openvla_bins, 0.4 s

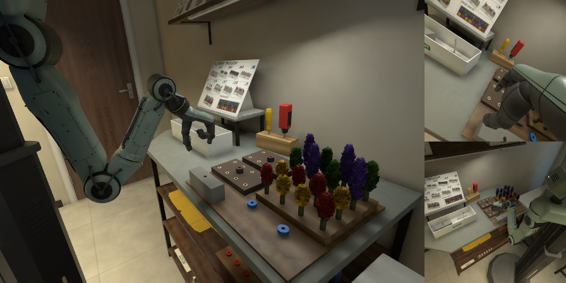R -47 6 828, 4 89 45, 84 -28 47, 43, tips 20 14 148, 20 99 150, 8 52 90, -13 48 80. Base. Camera 446, -8 -93 -35

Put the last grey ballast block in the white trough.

142 171 71 127 128 128 95 128 128 128 128 128 128 128 128 128 128 128 128 128 128 128
